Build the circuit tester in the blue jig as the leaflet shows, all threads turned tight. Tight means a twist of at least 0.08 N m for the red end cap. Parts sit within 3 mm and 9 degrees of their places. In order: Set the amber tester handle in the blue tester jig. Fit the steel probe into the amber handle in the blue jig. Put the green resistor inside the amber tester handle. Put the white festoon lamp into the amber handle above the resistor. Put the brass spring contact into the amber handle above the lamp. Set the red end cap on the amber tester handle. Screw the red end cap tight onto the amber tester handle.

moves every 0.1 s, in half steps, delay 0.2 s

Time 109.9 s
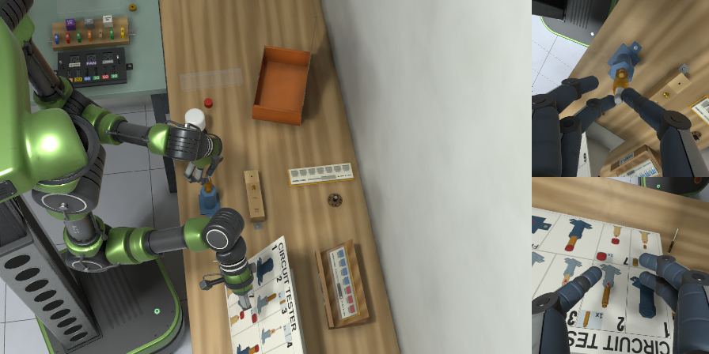C563 R501904375500600500458500591041t500470645i512529647m488529646e415885394 L478920461497600495572506569015t500510646i512468647m488489648e389883484

Lt500502500i500497500m500497500
Lt500503500i500495500m500496500
Lt500508499m500492499
Lt500509499i500499500m500493499
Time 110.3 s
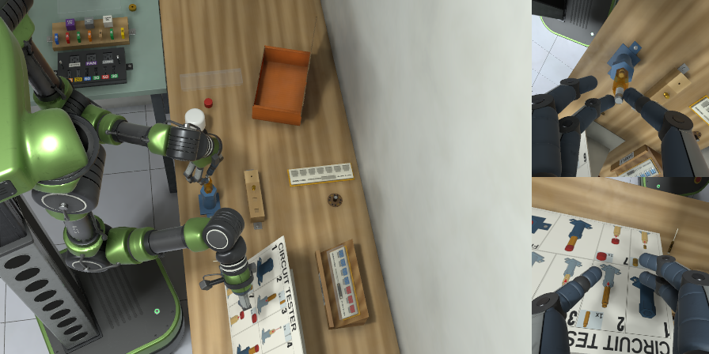C563 R501904375500600500458500591041t500470645i512529647m488529646e415885394 L478920461497600495572506569021t500513646i512465647m488486648e389883484

Li500503500m500495499
Lt500503500i500505500
L497498501i500507500
L507494503i500507500
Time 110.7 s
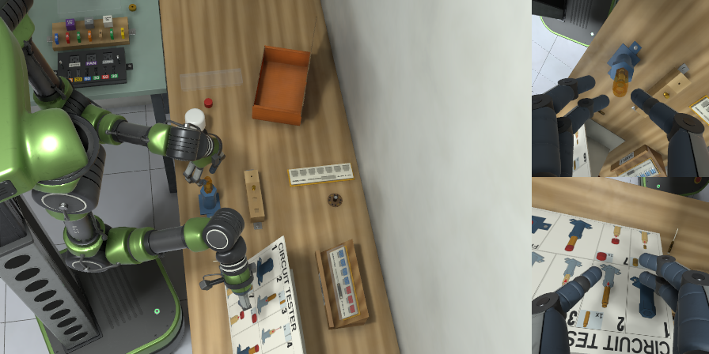C563 R501904375500600500458500591041t500470645i512529647m488529646e415885394 L478920461497600495572506569032t500521645i512466647m488480647e389883484

L527488508i500507500
L554492517501500498500i500507500
L579506523503498497500i500507500
L597526527i500506500
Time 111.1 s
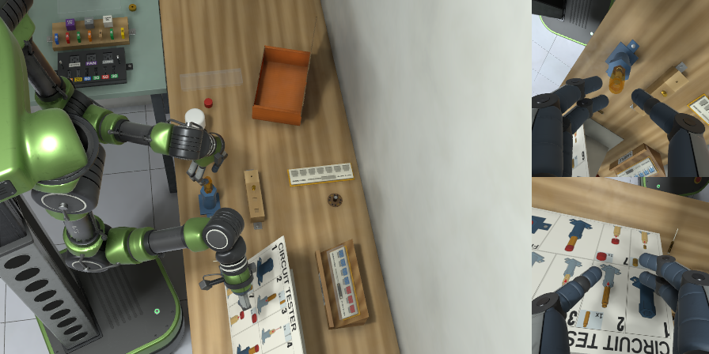C563 R500904375500600500458500591041t500470645i512529647m488529646e415885394 L482919462497600495572506569028t500522646i512474647m488480647e393883483

L600544529503498497500
L595562527503498497500
L583578524504498495500
L565590519504496495500
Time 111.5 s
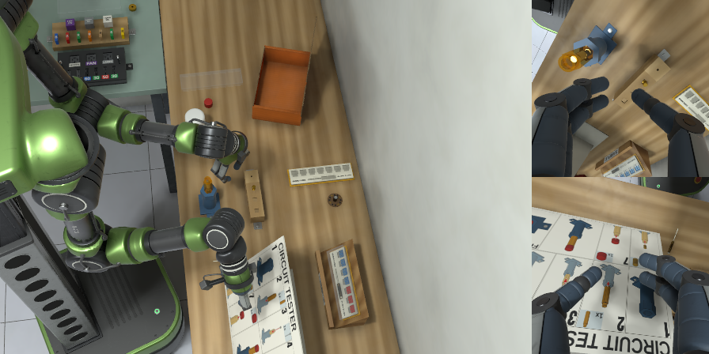C563 R501904375500600500458500591041t500470645i512529647m488529646e415885394 L499926466498600497572504570025t500522646i512479647m488480647e405879481

L548594515
L531590510503498497500
L515582506
L506570502
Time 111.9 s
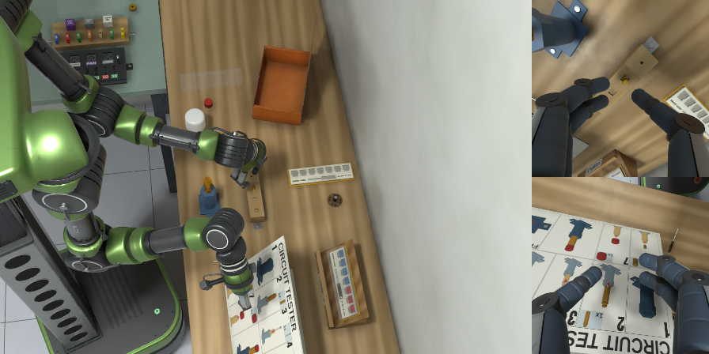C563 R501904375500600500458500591041t500470645i512529647m488529646e415885394 L508941469499600499570502571025t500522646i512480647m488480647e413875480

L502556501
L499538502
L497520501501500498500
hold
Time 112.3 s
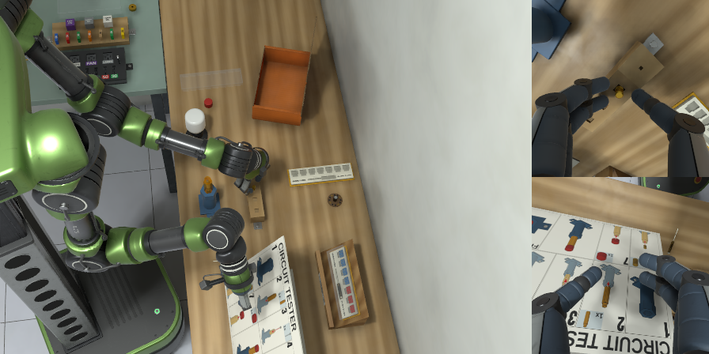C563 R501904375500600500458500591041t500470645i512529647m488529646e415885394 L510951469499600500570501571025t500522646i512480647m488480647e417873479

hold
hold
Lt500497501i500496500m500503501
hold
Lt500496501i500496500
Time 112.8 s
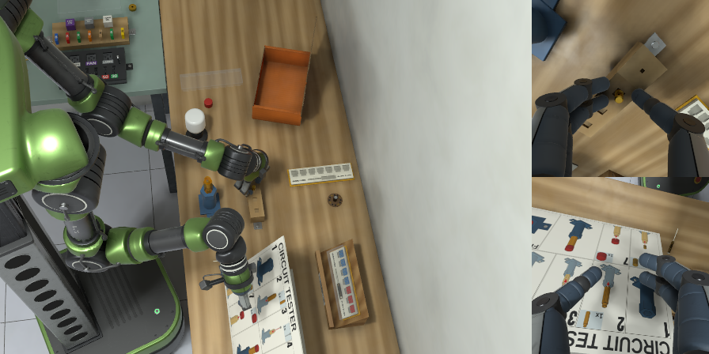C563 R501904375500600500458500591041t500470645i512529647m488529646e415885394 L510952469500600500570500571025t500521646i512479647m488480647e417873479

Lt500495500i500496500m500504500
Lt500494500i500496500m500504500
Lt500494499i500496500m500505499
Li500496500m500505499
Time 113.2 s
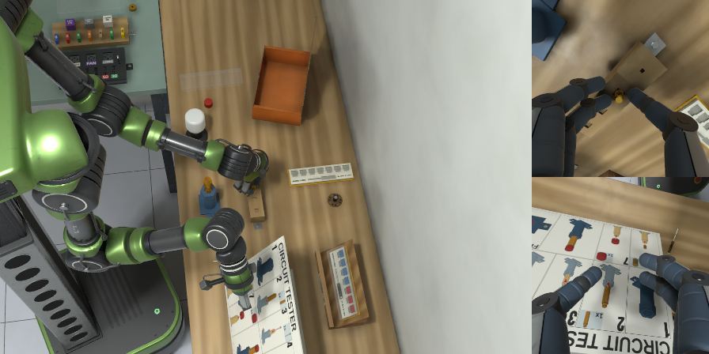C563 R501904375500600500458500591041t500470645i512529647m488529646e415885394 L510952469500600500570500571019t500515647i512474647m488484648e417873479

Li500496500m500505499
Li500496500
hold
Lt500498499m500504499
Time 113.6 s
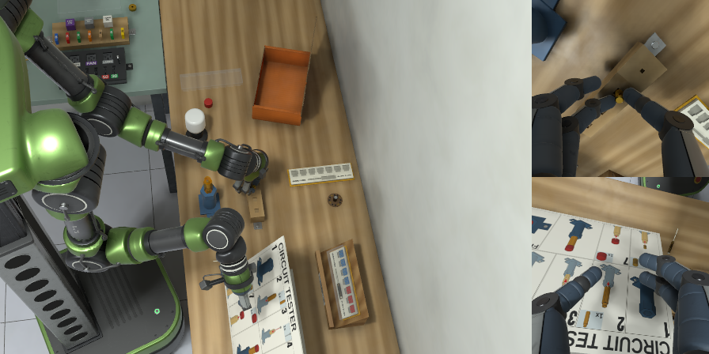C563 R501904375500600500458500591041t500470645i512529647m488529646e415885394 L510952469500600500570500571016t500512646i512469647m488489647e417873479

Lt500497499m500505499
Lt500496498m500506498
hold
L496484500t500496499
